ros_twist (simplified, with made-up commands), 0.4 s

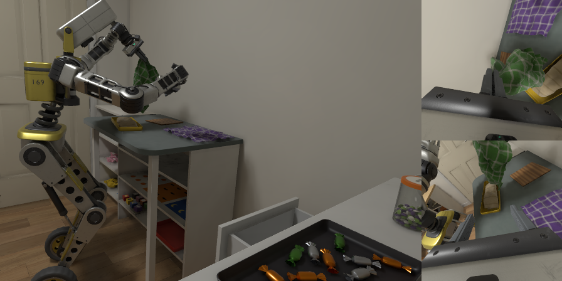R 445 -34 1032, -32 82 -47, 95 27 -18, 80. L 403 230 1191, 71 29 -64, -60 -24 -77, 2. Base. Camera 229 -1491 1142, 32 92 -23, 95 -31 7

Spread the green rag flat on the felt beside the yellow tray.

right_twist: {linear: {x: -0.001, y: 0.000, z: -0.001}, angular: {x: 0.00, y: 0.00, z: 0.00}}
right_gripper: {position: 0.080}
left_twist: {linear: {x: 0.000, y: 0.000, z: 0.000}, angular: {x: 0.00, y: 0.00, z: 0.00}}
left_gripper: {position: 0.000}
cmd_vel: {linear: {x: -0.079, y: 0.000}, angular: {z: 0.003}}
